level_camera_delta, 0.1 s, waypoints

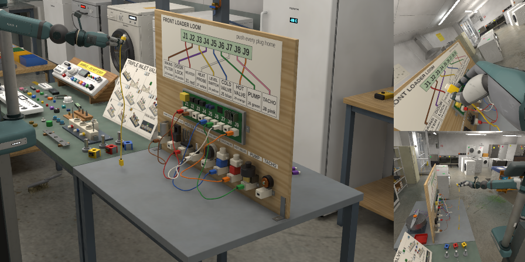R -300 437 2317, 76 22 60, 61 4 -79, 5, tips 15 32 124, 16 60 125, 7 45 63. Base. Camera 995, 0 33 94, 100 1 0

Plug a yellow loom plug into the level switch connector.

R501509494500501500495t502515495i502486495m500500500 B500500500
